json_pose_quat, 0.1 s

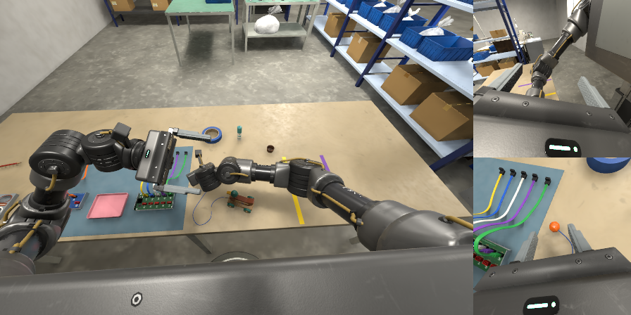R 527 148 61, 58 36 -73, 52 -86 0, 60. L 334 63 402, -18 -98 -7, -92 19 -35, 110. Base. Head -3 54. Camera 123 -4 707, 59 -3 -81, -6 -100 0
{"right": {"position": [0.527, 0.148, 0.061], "rotation": [0.100, -0.896, -0.250, -0.354], "gripper": 0.060}, "left": {"position": [0.334, 0.063, 0.402], "rotation": [0.438, 0.362, -0.636, 0.523], "gripper": 0.110}, "base": [0.000, 0.000, 0.000], "head": [-0.059, 0.940]}

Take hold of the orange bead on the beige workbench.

{"right": {"position": [0.538, 0.153, 0.044]}, "base": [0.000, 0.000, 0.001]}
